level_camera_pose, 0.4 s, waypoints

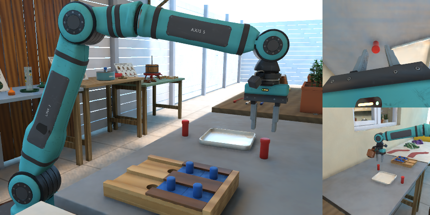R 293 203 759, 0 100 0, -87 0 49, 44. Camera 304, 0 19 98, 100 0 0
R573551440500600500413500549044

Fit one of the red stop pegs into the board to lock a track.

R576553442500600500413500549044
